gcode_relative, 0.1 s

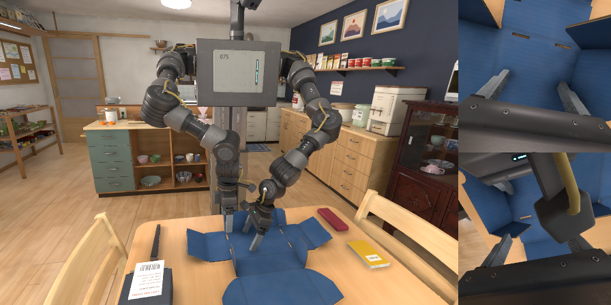R 441 -84 806, -2 0 -100, 100 4 -2, 90. L 450 1 727, 1 -35 -94, -100 -4 0, 92. Base. Camera 1139 -186 1290, -94 14 -31, 14 99 2

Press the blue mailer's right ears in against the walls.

T1 G91 G1 X8.7 Y0.2 Z-2.0 A0.1 B-0.1 C0.0 S89.6
